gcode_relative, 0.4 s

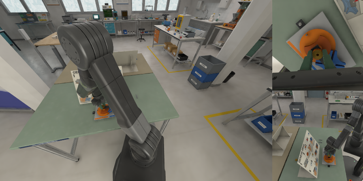R 288 361 72, 0 0 -100, 99 -17 0, 26. Base. Camera -89 17 675, 70 13 -70, 19 -98 0

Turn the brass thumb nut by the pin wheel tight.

G91 G1 X-0.2 Y0.0 Z0.8 A-0.2 B0.0 C-0.4 S40.5
